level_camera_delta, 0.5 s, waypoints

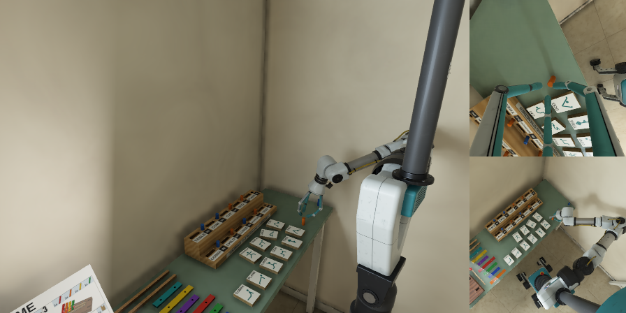R 349 778 1262, -25 96 16, -9 14 -99, 26, tips 0 -20 199, 17 10 200, -17 10 200. Base. Camera 847, 0 35 94, 100 0 0

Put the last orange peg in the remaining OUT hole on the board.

R501522500501500500499t500501500i499499500m501499500 B500500500
